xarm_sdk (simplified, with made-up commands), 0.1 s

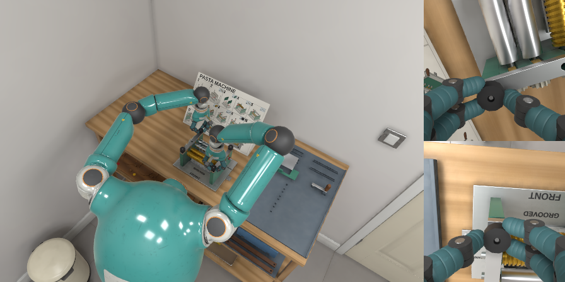R 361 -126 146, 0 0 -100, 18 98 0, 15, tips 0 -16 145, 12 15 146, -12 17 146. L 554 2 146, 1 0 -100, -78 63 -1, 14, tips 0 15 144, 12 -16 146, -12 -15 146. Base. Camera -371 -264 1249, 62 13 -78, 29 -96 6
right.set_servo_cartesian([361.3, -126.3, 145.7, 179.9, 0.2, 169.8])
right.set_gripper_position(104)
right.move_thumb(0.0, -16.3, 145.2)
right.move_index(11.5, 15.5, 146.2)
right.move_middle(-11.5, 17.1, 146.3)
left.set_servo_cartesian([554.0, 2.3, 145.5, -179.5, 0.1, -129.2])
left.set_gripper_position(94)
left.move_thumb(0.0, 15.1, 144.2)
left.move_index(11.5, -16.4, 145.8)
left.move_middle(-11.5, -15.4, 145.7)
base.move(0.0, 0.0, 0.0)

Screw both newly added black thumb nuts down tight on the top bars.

right.set_servo_cartesian([361.8, -126.5, 145.8, 179.9, 0.2, 177.1])
right.set_gripper_position(111)
right.move_thumb(0.0, -17.8, 145.1)
right.move_index(11.5, 17.0, 146.2)
right.move_middle(-11.5, 18.7, 146.3)
left.set_servo_cartesian([552.6, 1.4, 145.5, -180.0, 0.0, -121.9])
left.set_gripper_position(102)
left.move_thumb(0.0, 16.7, 144.3)
left.move_index(11.5, -18.0, 145.8)
left.move_middle(-11.5, -16.9, 145.7)
